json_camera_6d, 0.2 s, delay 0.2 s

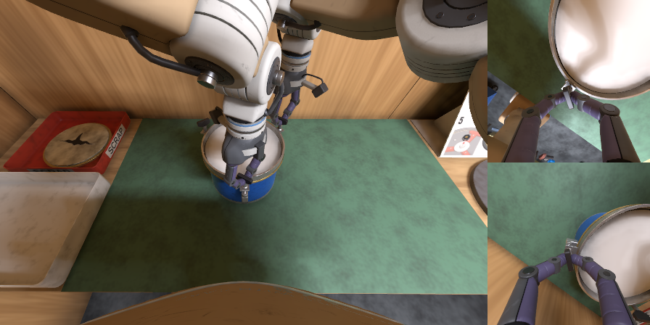R 103 -116 521, 0 59 80, -75 53 -39, 1, tips 0 -8 145, 0 9 145. L 2 34 411, 0 60 80, 71 -57 43, 1, tips 0 9 144, 0 -9 145. Base. Head 0 53. Camera 527, 0 -59 -80
{"right": {"position": [0.103, -0.116, 0.521], "rotation": [0.661, 0.603, -0.447, -0.751, 0.531, -0.393], "gripper": 0.001, "thumb": [0.000, -0.008, 0.145], "index": [0.000, 0.009, 0.145]}, "left": {"position": [0.002, 0.034, 0.411], "rotation": [-0.708, -0.566, 0.422, 0.706, -0.566, 0.425], "gripper": 0.001, "thumb": [0.000, 0.009, 0.144], "index": [0.000, -0.009, 0.145]}, "base": [0.000, 0.000, 0.000], "head": [0.002, 0.930]}

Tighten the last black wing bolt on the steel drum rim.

{"right": {"position": [0.104, -0.117, 0.521], "rotation": [-0.195, 0.791, -0.580, -0.981, -0.155, 0.118], "gripper": 0.000, "thumb": [0.000, 0.027, 0.118], "index": [0.000, -0.040, 0.100]}, "left": {"position": [0.002, 0.034, 0.410], "rotation": [0.125, -0.796, 0.592, 0.992, 0.105, -0.069], "gripper": 0.000, "thumb": [0.000, -0.026, 0.117], "index": [0.000, 0.039, 0.100]}, "base": [0.000, 0.000, 0.000], "head": [0.004, 0.930]}
